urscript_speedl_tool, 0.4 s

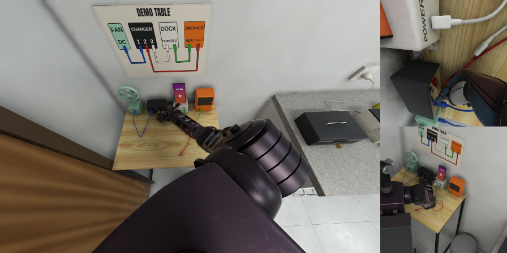R -216 671 495, -81 4 59, -1 100 -8, 0, tips 9 49 98, 17 25 98, 5 41 53, -8 37 46, -18 36 42. Base. Head -42 60. Camera 1560, 0 87 49, 100 0 0

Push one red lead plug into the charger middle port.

speedl(in_tool([-0.008, 0.016, -0.008, 0.00, 0.00, 0.00]), a=5)
rq_move(235)
set_thumb([-0.010, -0.058, 0.014])
set_index([-0.009, 0.063, 0.015])
set_middle([0.000, -0.009, 0.023])
set_ring([0.000, -0.009, 0.023])
set_little([0.002, -0.005, 0.011])
set_base([0.000, 0.000, 0.000])
set_head([0.00, 0.00])
